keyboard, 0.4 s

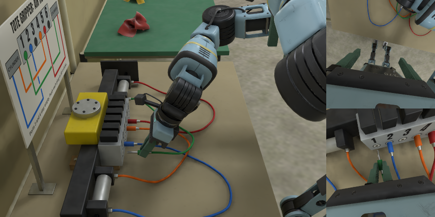R -61 654 741, -50 87 1, 2 0 100, 12. L 239 336 682, 0 100 0, 2 0 100, 110. Camera 713, -1 57 82, 100 2 0

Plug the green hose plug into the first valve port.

R> a13 x12
